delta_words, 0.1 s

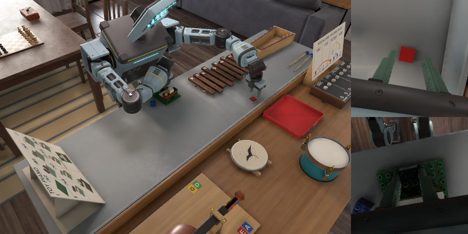R -87 1006 1247, -17 97 19, 72 -1 70, 30. L 479 982 1184, 22 97 14, 54 0 -84, 47. Base. Camera 1039, 0 71 70, 100 0 0

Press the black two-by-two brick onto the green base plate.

R down 7 close 30 L right 0 tipaway 0
